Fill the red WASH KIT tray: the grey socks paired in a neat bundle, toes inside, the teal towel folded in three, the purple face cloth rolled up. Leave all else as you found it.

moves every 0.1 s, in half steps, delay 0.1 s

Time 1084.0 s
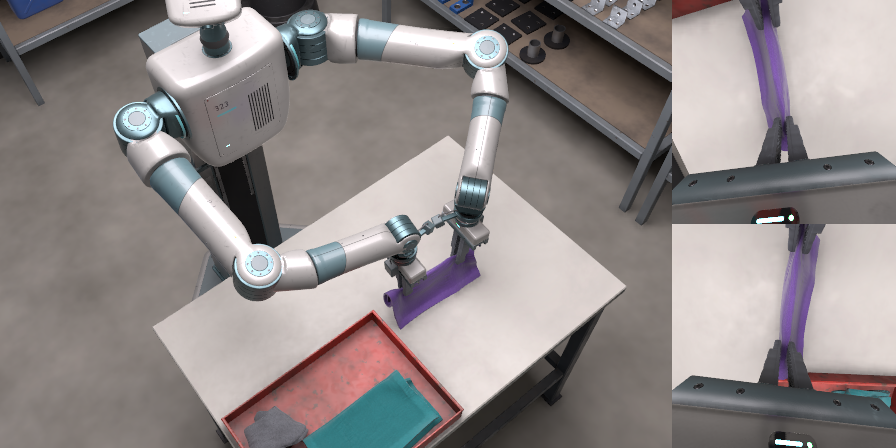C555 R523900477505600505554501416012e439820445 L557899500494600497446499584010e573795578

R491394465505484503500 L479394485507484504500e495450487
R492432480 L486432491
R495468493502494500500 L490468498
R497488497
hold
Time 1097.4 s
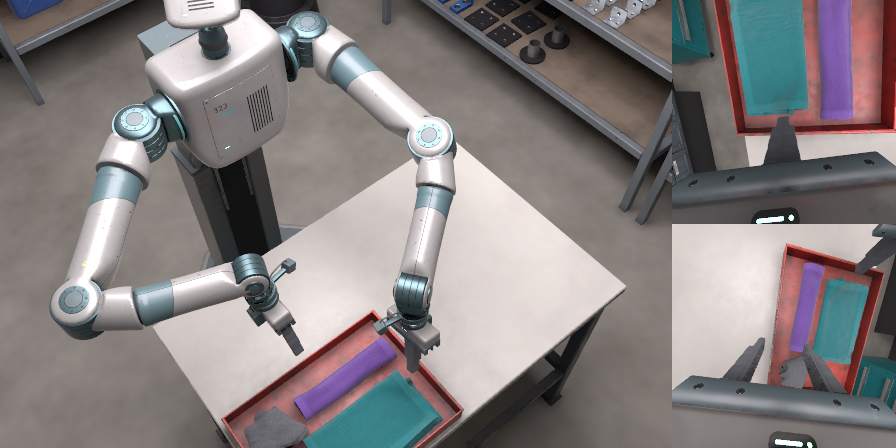C555 R453877431519598492559482421071e356808420 L526905421502597476438520576000e535810517

L519574479
L508568491
L496548509
L482526525
L476508536
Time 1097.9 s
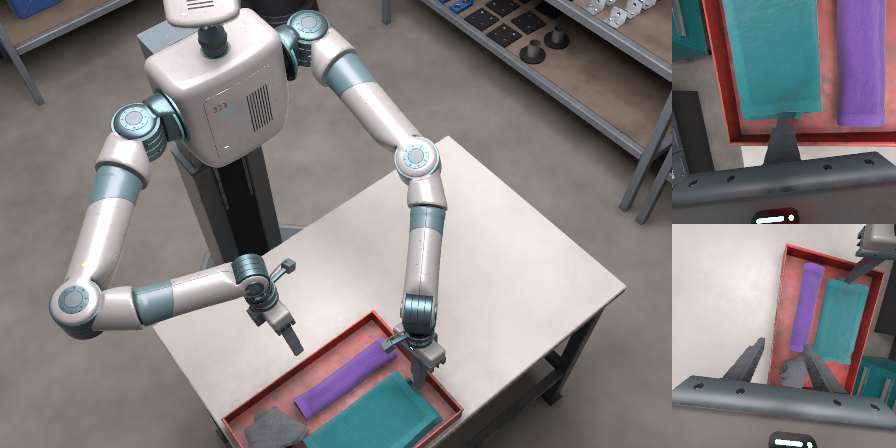C555 R452877431519598492559482421071e356807420 L527917419502597476438520576000e530819515

L471502539
L471498541e523484515
L471498539e520484512
L479498530
L488498520
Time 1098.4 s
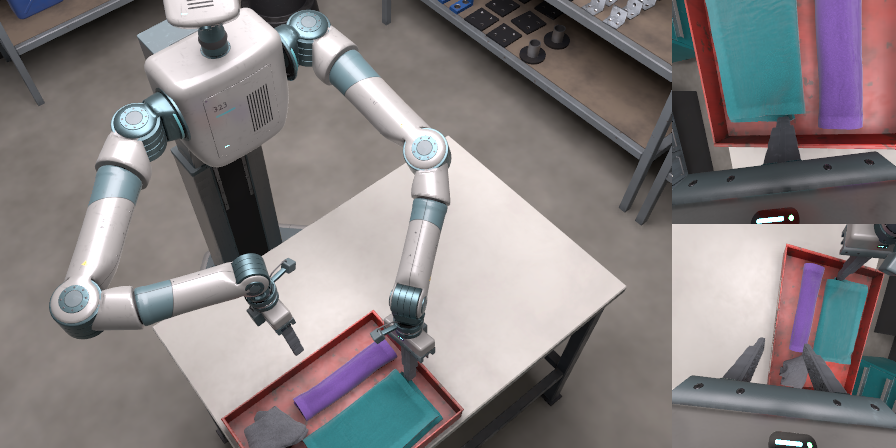C555 R452877432519598492559482421071e356807420 L522917426503597475438521575000e536815518

hold
hold
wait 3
L502464511500502500516
L500430518500502500533
L489398532502500498500e531426517
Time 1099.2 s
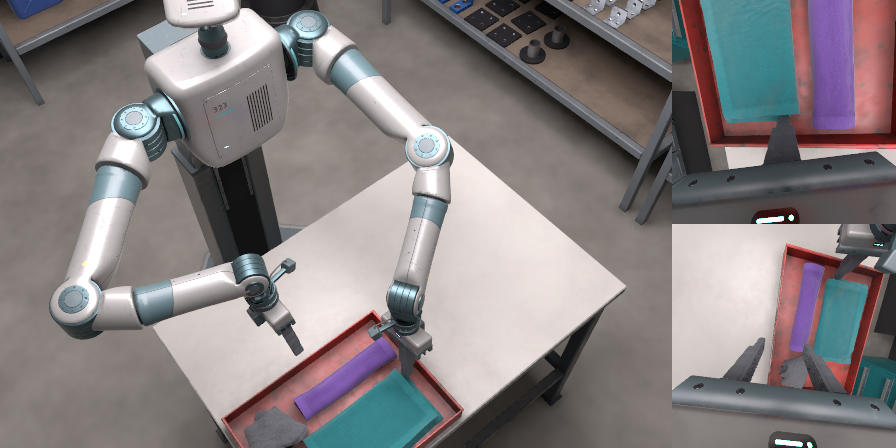C555 R452877431519598492559482421071e356807420 L521915427502597475438521576025e538812520

L474388546507500495519e524414511
L455382556510500492500e514404503
L443382566514500491518e502398500
L434380570515500489500e493396496
L436388570517500489500
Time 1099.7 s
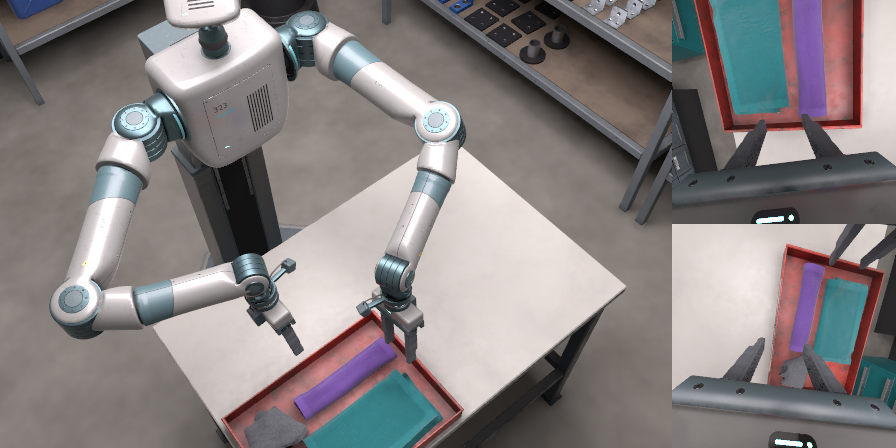C555 R452877432519598492559482421071e356808420 L514894436506598480439520577070e542793522

L452416553512500490500
L473452533
hold
hold
hold
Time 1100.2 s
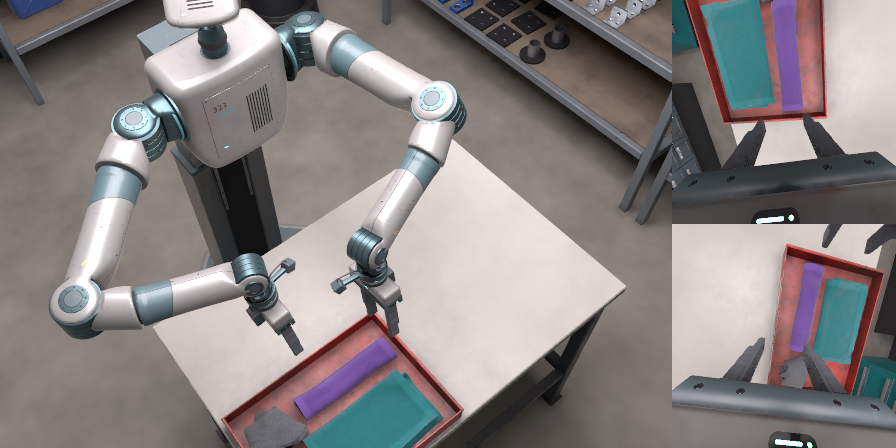C555 R452877432519598492559482421071e357808420 L507881443511598486440518578070e540784521

hold
hold
hold
hold
hold
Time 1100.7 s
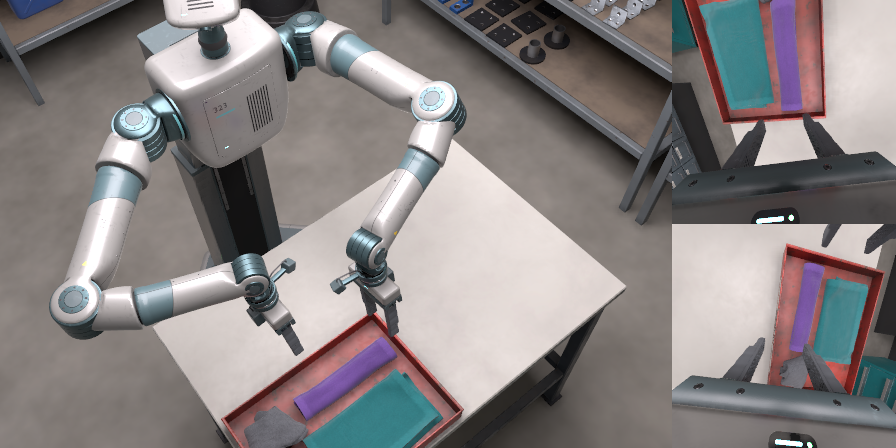C555 R452877432519598492559482421071e356807420 L507881443511598486440518578070e540784521

hold
hold
hold
hold
hold
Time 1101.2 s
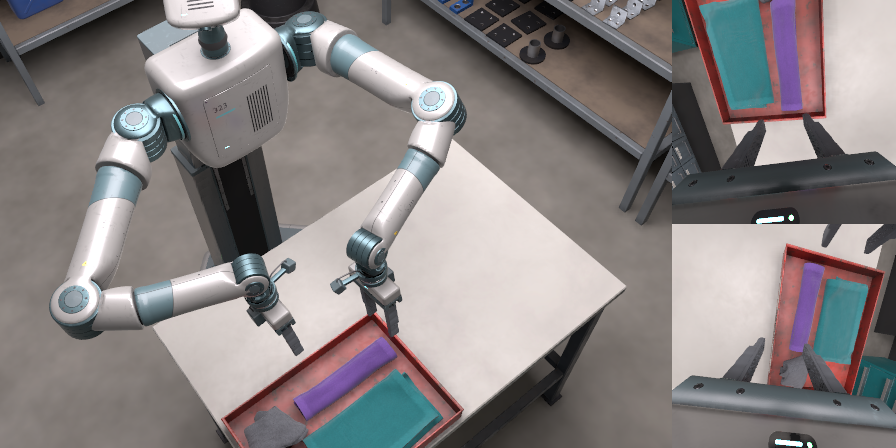C555 R452877432519598492559482421071e356807420 L507881443511598486440518578070e540784521

done
